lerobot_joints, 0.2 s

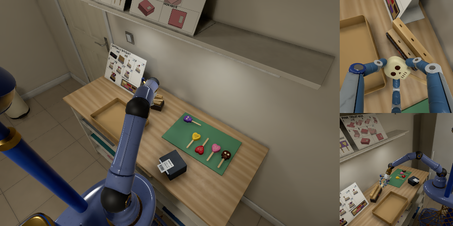R joints -23 46 14 72 14 38 68, 597 413 165, 19 48 -85, 70 -67 -22, 50, tips 0 -32 146, 28 16 146, -30 17 146. Torso joints 587. Base. Camera 12 -321 1026, 50 46 -74, 67 -74 -1
{"j1.pos": -22.6, "j2.pos": 46.3, "j3.pos": 14.2, "j4.pos": 72.0, "j5.pos": 13.8, "j6.pos": 38.1, "j7.pos": 68.3, "grip.pos": 35, "thumb_x.pos": 0.0, "thumb_y.pos": -32.2, "thumb_z.pos": 146.2, "index_x.pos": 27.7, "index_y.pos": 15.8, "index_z.pos": 146.1, "middle_x.pos": -30.0, "middle_y.pos": 17.1, "middle_z.pos": 146.3, "t1.pos": 587.3, "forward.pos": 0.0, "left.pos": 0.0, "turn_left.pos": 0.0}

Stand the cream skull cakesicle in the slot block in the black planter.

{"j1.pos": -25.7, "j2.pos": 45.0, "j3.pos": 13.1, "j4.pos": 73.1, "j5.pos": 16.7, "j6.pos": 30.8, "j7.pos": 75.2, "grip.pos": 25, "thumb_x.pos": 0.0, "thumb_y.pos": -21.8, "thumb_z.pos": 143.2, "index_x.pos": 14.2, "index_y.pos": 7.8, "index_z.pos": 141.3, "middle_x.pos": -16.0, "middle_y.pos": 8.8, "middle_z.pos": 141.4, "t1.pos": 587.3, "forward.pos": 0.0, "left.pos": -0.1, "turn_left.pos": 0.0}
